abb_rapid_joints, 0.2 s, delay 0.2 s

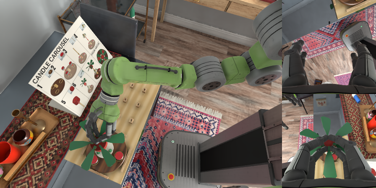R joints -14 -15 84 38 66 -99 65, 553 68 270, 21 65 -73, 95 -31 0, 0, tips 18 -8 146, 18 6 146, -18 8 147, -18 -9 147. L joints 17 -35 83 66 120 149 156, 419 298 201, 2 -1 -100, -60 -80 -1, 126, tips 18 74 147, 18 -74 147, -18 -74 147, -18 74 147. Torso joints 753. Base. Camera 405 187 894, 3 -44 -90, -99 -13 4
T_ROB_R: MoveAbsJ [-13.7,-15.0,84.3,38.1,66.5,-99.3,65.5], vmax, fine, tool0;
T_ROB_R: g_MoveTo 0.0;
T_ROB_R: Set_thumb [18.4,-7.6,145.6];
T_ROB_R: Set_index [18.4,5.7,146.0];
T_ROB_R: Set_middle [-18.4,8.2,146.7];
T_ROB_R: Set_ring [-18.4,-9.2,146.6];
T_ROB_L: MoveAbsJ [17.2,-35.0,83.0,66.2,120.4,148.5,155.7], vmax, fine, tool0;
T_ROB_L: g_MoveTo 126.1;
T_ROB_L: Set_thumb [18.4,74.0,146.6];
T_ROB_L: Set_index [18.4,-74.1,146.5];
T_ROB_L: Set_middle [-18.4,-74.1,146.5];
T_ROB_L: Set_ring [-18.4,74.1,146.5];
Set_torso [753.5];
Set_base [0.0,0.0,0.0];

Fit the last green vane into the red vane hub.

T_ROB_R: MoveAbsJ [-13.6,-15.4,84.6,38.4,66.6,-99.5,65.5], vmax, fine, tool0;
T_ROB_R: g_MoveTo 0.3;
T_ROB_R: Set_thumb [18.4,-5.3,144.9];
T_ROB_R: Set_index [18.4,3.4,144.9];
T_ROB_R: Set_middle [-18.4,2.2,144.0];
T_ROB_R: Set_ring [-18.4,-3.7,144.2];
